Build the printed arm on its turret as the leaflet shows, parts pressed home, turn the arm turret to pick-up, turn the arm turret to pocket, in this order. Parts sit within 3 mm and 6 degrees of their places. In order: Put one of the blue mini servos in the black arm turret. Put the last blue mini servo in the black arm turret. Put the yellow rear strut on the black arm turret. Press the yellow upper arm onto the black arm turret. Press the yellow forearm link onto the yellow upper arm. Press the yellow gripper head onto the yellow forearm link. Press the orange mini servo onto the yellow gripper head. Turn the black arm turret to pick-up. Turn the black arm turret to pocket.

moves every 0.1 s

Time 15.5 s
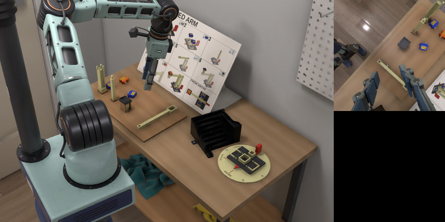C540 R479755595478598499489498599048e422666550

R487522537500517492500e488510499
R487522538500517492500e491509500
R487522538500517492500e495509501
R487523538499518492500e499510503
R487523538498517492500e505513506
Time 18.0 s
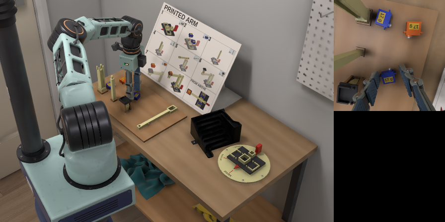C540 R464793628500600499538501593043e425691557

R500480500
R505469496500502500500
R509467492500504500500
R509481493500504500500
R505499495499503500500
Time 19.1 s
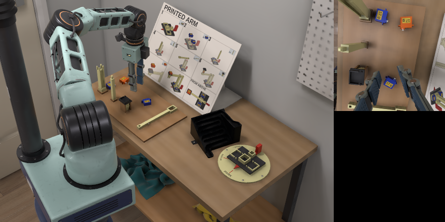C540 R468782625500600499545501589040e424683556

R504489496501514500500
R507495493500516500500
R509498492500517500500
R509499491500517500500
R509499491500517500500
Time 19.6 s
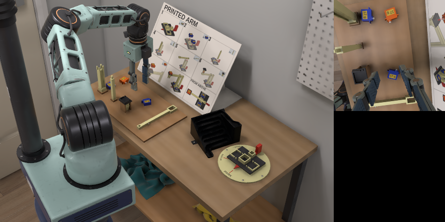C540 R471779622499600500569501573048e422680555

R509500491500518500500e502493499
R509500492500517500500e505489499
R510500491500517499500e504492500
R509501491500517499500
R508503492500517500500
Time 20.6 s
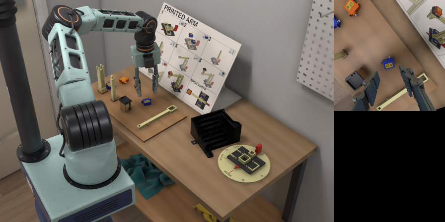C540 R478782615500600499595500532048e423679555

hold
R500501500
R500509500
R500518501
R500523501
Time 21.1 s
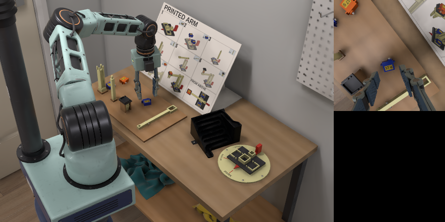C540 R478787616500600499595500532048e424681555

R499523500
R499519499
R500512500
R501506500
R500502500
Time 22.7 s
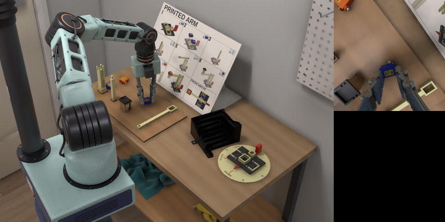C540 R477792616500600500595500532027e425685556

R502472498500496501500
R504467497500491501500
R507472493500486501500
R509480491500482501500
R512487490500481501500
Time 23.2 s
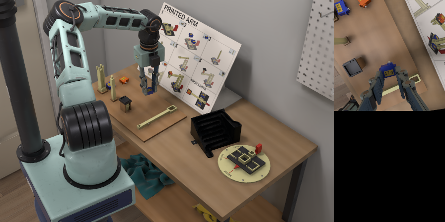C540 R481778613498600500585501553027e425675554

R513490489500482501500
R514492487500482501500
R514492487500482501500
R514494488500482500500
R515495488499481500500
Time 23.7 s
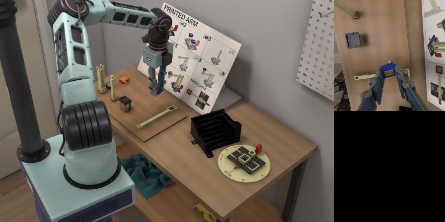C540 R488774606497600500562502579027e430669553

R515495487499481501500
R515495486500482501500
R515496486500482501500
R514497487499481501500
R515498487499482501500
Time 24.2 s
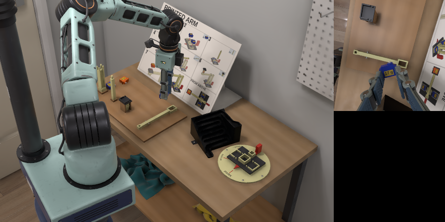C540 R496772599495600498530504595027e436664553

R515498486499482501500
R515498486499481501500e516491498
R515498487499481501500e516491498
R515498487500482501500e513494499
R515499487499482501500
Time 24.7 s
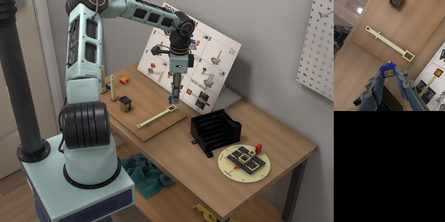C540 R505771592494600495496505600027e443660552

R515499487499482501500
R515498487499482501500
R515498486499481500500
R515499486499481500500
R515499487499482501500
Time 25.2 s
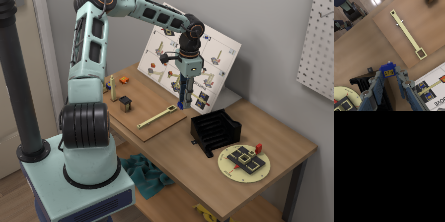C540 R513770584495599491461506592027e449658552

R515498487499482501500
R515498487498482500500
R515499486498482500500
R515499486499481500500
R516498486499481500500
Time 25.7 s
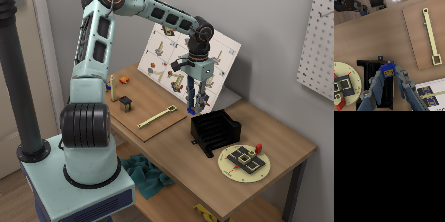C540 R521769577497599488432507573027e455656551

R515498487498482500500e504502501
R515499487498482500500e503503501
R515499487498481500500
R515498486499481500500
R515498487499482499500
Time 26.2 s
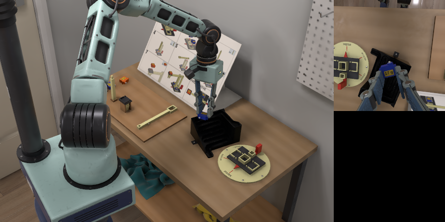C540 R530769570502599485411508545027e458655550

R516499487499482499500
R515499487498482500500
R515499486498481500500
R515499487499481499500e503498499
R515499487499482499500e501500500
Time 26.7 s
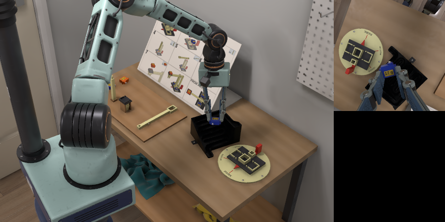C540 R538768563508599485401509511027e462653548

R515500487499482499500e505498498
R516501486499482499500e508494495
R516501486499482499500
R515501487498481499500e507496496
R515502487498481499500e505499498
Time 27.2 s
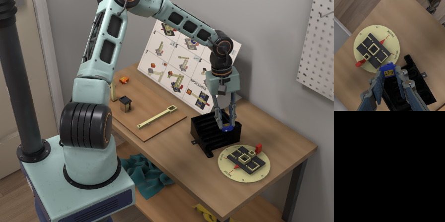C540 R546769556514598487403510476027e466651546

R515502487499481498500e506498497
R515504487499482498500e506499498
R514506488499482499500e508501499
R512511489499482499500e508504501
R510516492500482499500e506508504
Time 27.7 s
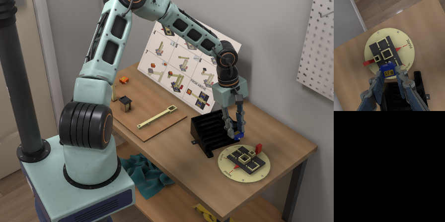C540 R554773550519598491417512445027e470651545

R506525495500484498500e504517509
R502532498499488499500e504523511
R500530500499494499500e505520509
R500522501e506514505
R500512501e504506502
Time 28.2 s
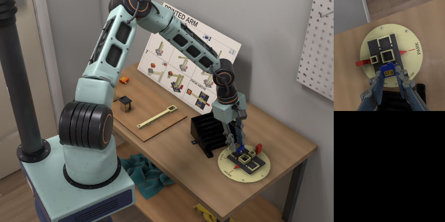C540 R555787549522597493426512434027e473661550

R500504500e502502500
Re500500500
hold
hold
R499503501500499501500
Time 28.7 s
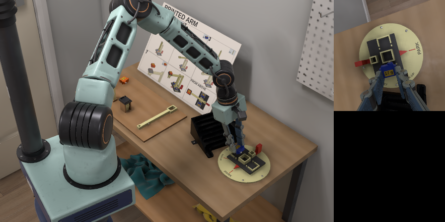C540 R555787549522597494426512434027e473661550

R498505502
R498507501e499506503
R498506501e497507504
R499505500e498508504
R500504500e497508504
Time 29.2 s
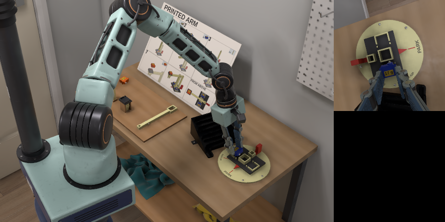C540 R554790549521598494426511433027e473664551

R498503500e497505503
R496502501500500501500e498501501
R498503501501500503500e506501499
R500504501502500507500
R502505500504500512500
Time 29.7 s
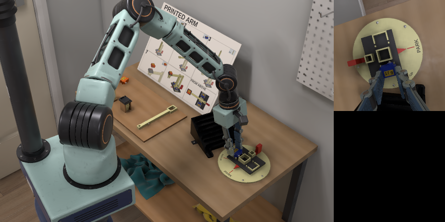C540 R554792549514599495426507433027e475666551

R503505500505500515500e534507490
R503505500504500512500e526512494
R502505500502500506500e511511499
R500503500e503506501
R500502500e500502501
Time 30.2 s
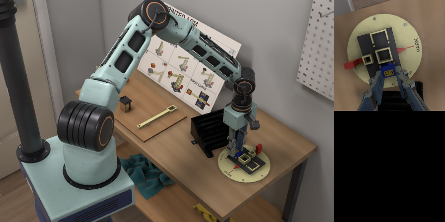C540 R555792549499600500425499434027e485669549

Re500500500
R500501500
hold
hold
R500501500500500500521
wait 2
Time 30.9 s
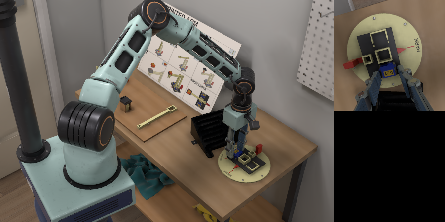C540 R555793549499600500425499434047e485669549

hold
hold
hold
R500494500
R500482500
R500468500500499500500
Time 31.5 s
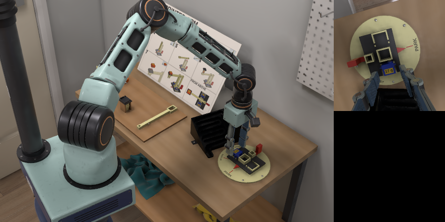C540 R555787549500600500425500433048e484667548

R498457500498496499500
R496453499496493497500
R492455499494489494500
R488459499492486492500
R484460499492485491500
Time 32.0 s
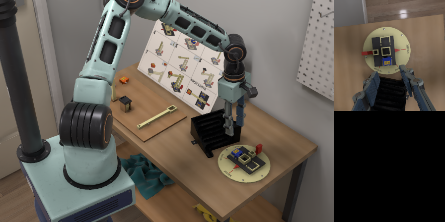C540 R551764549511599492439500421048e469653547

R480462498493486491500
R476465497493486491500
R472468497493485490500e444482489
R469471498494485490500e441484484
R467472498495486490500e442485479
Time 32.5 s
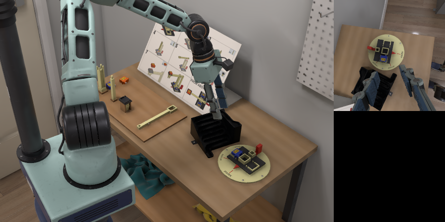C540 R537745547532594488463501407048e441641540

R467474497495486490500e442487474
R466474497496486489500e442490470
R466474498497486489500e442495466
R469476498497488491500
R475481498498492494500
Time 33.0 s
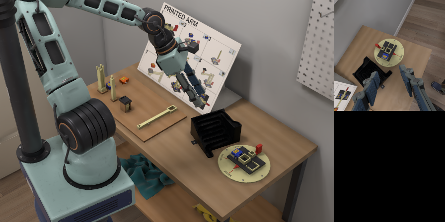C540 R519731546551586494487501401048e411636523

R485488499499496497500
R494495500499499499500
hold
hold
hold
hold
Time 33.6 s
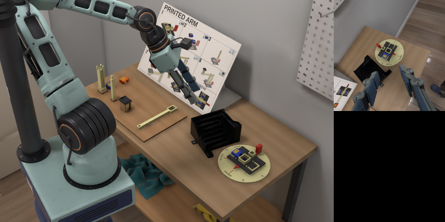C540 R517729545553585494489500401048e405636518

hold
R502501501501500500500
R504501501502501499500
R506501502503502499500
R508501503504503499500e509493500
R510502503506503498500e513490499
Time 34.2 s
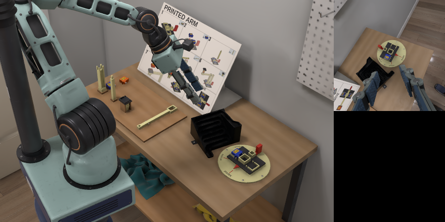C540 R519730546554584496486505401048e408635519

R512502503507504498500e513490498
R514501504508505498500e516490498
R516500506509505497500e518489497
R517499507511505497500e519487496
R518499508512506497500e521486495
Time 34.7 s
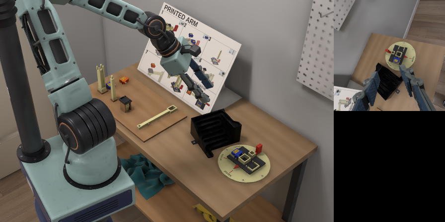C540 R527730549557582505478521405048e416629518

R519497508514507496500e524485493
R521495510516507496500e525484491
R521492510518507496500e526484488
R522488510519508496500e527484485
R523483511521509495500
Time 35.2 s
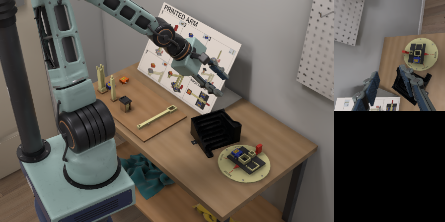C540 R538727555564574520468550420048e430621513

R523478513524509495500
R522472513526508496500e529482473
R519466512526508496500e526484470
R513463514526507498500e523485465
R505463515524504501500e520487461
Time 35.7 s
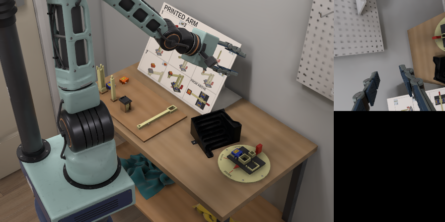C540 R549711562573555540462582457048e444612498

R494470517518499505500e516489462
R484484518510496508500e512492468
R478496518504493509500e510495474
R475502517501491510500
R473505515499490511500
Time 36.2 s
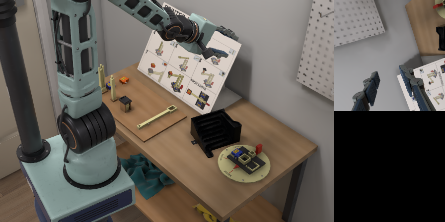C540 R541703571562557555452582469048e451608482

R470508514498490512500
R468512514498489512500
R466513514498489513500
R465515512497488514500
R462518511496487514500e523502494
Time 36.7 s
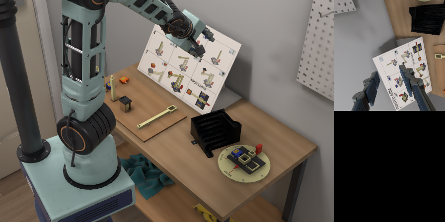C540 R523709578535571561442568455048e459608475

R460520509495486514500e524503498
R458521507494486514500e524504501
R458522504494486514500e525505504
R455523502493486515500e525506508
R455523500492485515500e523507512
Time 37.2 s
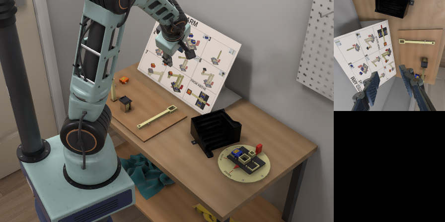C540 R500720581499582557442546433048e472610477

R455523498492485513500e521508516
R456522496491485512500e519508519
R459520495491485509500e515508522
R463519496490484505500e511508524
R468518497490483501500e507508526
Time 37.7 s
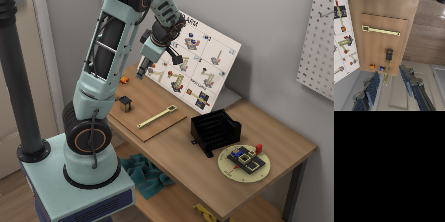C540 R478732579470588538457523413048e481615488

R473518499490483498500e503508528
R479517501491484494500
R484515503491485491500
R488513505492486489500
R490513508493486488500
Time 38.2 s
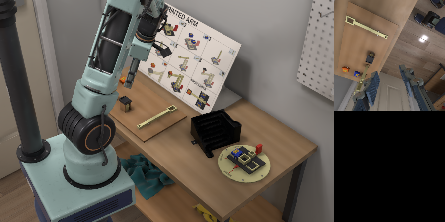C540 R467740580473596513487510401048e480619503

R492512510494486486500
R494510512496487485500
R495508514497488485500
R495506516498489485500
R495505518499489484500
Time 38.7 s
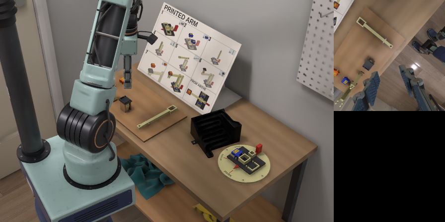C540 R464746587498600501512502401048e472623516

R495503519500490484500
R494500522501490485500
R493498523502490485500
R492497524504491485500
R490495524505492486500
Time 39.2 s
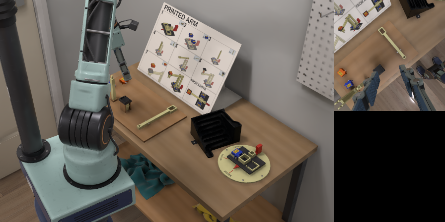C540 R460746599526596506530498405048e459627526

R489493525505492487500
R488492524505492487500
R487491523506492488500
R485491522506493489500
R485492520506493489500
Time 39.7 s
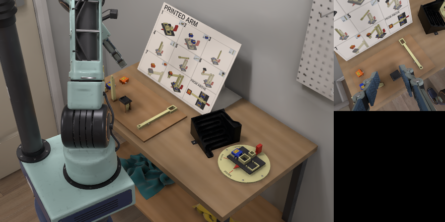C540 R453741611545587520542499409048e447630530

R485492519506493490500
R485492516505494491500e478505502
R486492515505495492500
R486493514505495493500
R488494512504495494500
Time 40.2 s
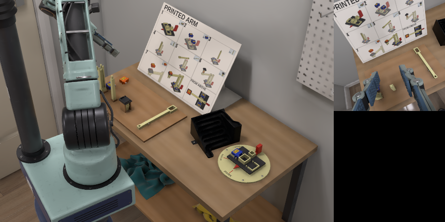C540 R445737620555577533552500414048e437633532

R489494510504496495500
R490495508503497495500
R491496506503497496500
R493497505502497497500
R495498503502498498500
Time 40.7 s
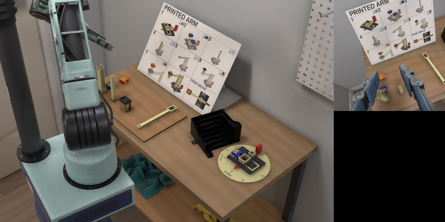C540 R440734624559570540557500418048e432635532

hold
R499500500
hold
hold
R502510508500500500504
R504521516
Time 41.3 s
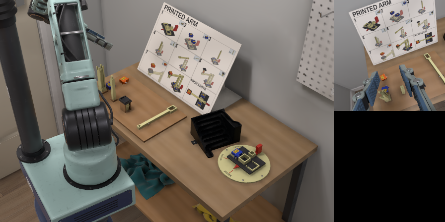C540 R439735626559569542558500418049e431636534

R507532525
R508538530
R509543530
R508545527
R507547522
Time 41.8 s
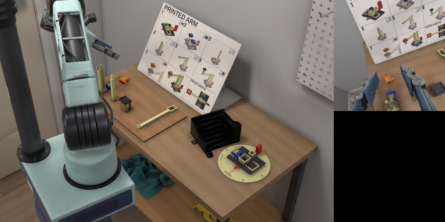C540 R443756640560569541557499418052e430655547

R507546517
R506538511
R504527506
R502514502
R500505500500499500500
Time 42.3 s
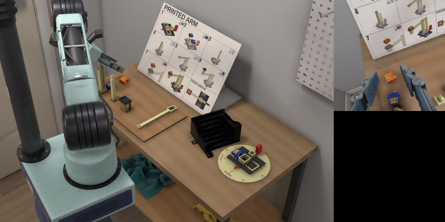C540 R446774646560569541557500418052e429670554

hold
hold
R496507499
R492516496
R488526494501501500500
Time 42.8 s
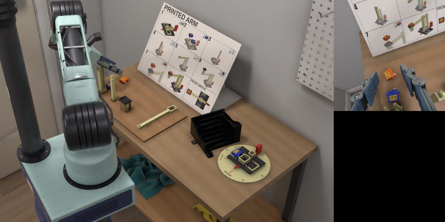C540 R444777645559569541558500418052e428672554

R486530493
R487529493501501500500
R490523494
R493516495
R496511497
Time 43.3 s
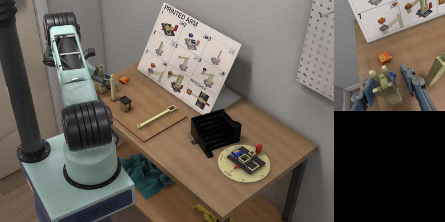C540 R439790641560568541556501417052e422682555

R497505499
R499502499
hold
R500500500
R500500500500500500460
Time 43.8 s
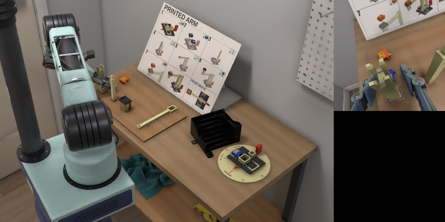C540 R438792641560569541556501417052e422683555

R500500500500500500460
R500500500500500500460
R500500500500500500460
R500500500500500500467
hold
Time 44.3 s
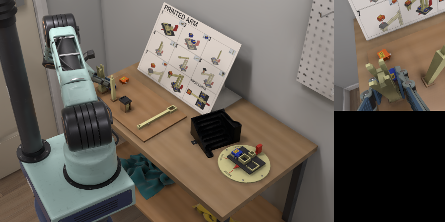C540 R438792641560568541556501417027e422683555

R500499500
R501495501
R502489501
R503483502
R503477502
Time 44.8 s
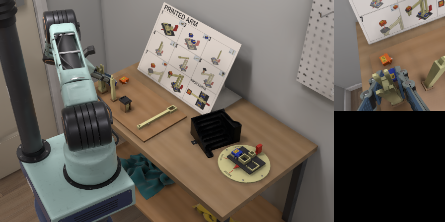C540 R439786642560569542557501418027e422679554

R505467503
R507457504
R509451503499500500500
R511452500499499500500
R522465488499495501500
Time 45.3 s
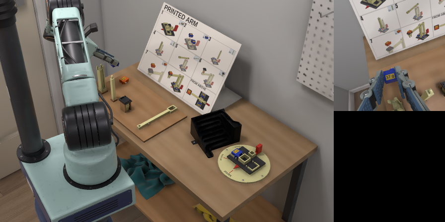C540 R443763642558569543558501419027e428662550

R534483474499491503500
R541495467499487504500
R541499465498486504500
R540502464497486503500
R540503464497486503500
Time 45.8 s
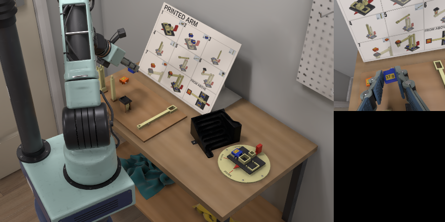C540 R465761625542573554577503436027e439639538

R540504464497486503500e540478484
R538504465497486502500e558482484
R538503466498486502500
R537502468498486503500
R530502473499487502500
